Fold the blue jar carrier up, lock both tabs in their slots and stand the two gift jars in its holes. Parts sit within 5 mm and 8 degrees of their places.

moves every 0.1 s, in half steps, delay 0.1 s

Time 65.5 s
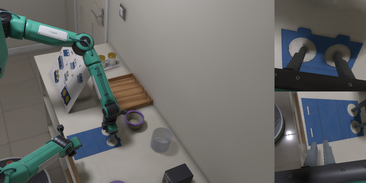C542 R453808470516582555582458539014e406720367 L493832511500600500543500410064e449717570

L498506500500500500460
L498506500500500500460
L498506502498500500460
hold
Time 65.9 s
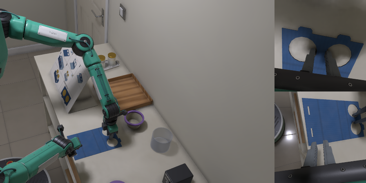C542 R453808470516582555582458539014e406720367 L493832511500600500543500410021e449718569

hold
L496506504502500498500
L496500504503500494500
L496494504505500490500
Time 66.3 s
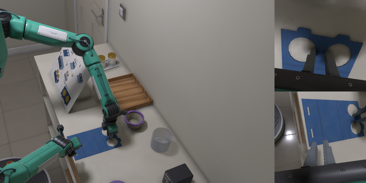C542 R453808470516582555582458539014e406720367 L493832511500600500543500410021e449718569

L496486504512500477500e506482497
L494480503519500464500e507480491
L494476499522500456500e503490492
L494476497522500454500e499508490
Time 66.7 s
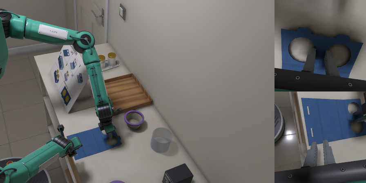C542 R453808470516582555582458539014e406720367 L493829512519598509543500410021e450714570

L494476499522500454500e495524490
L494478499520500456500e495528484
R498500502 L494484499515500469500
R498504504
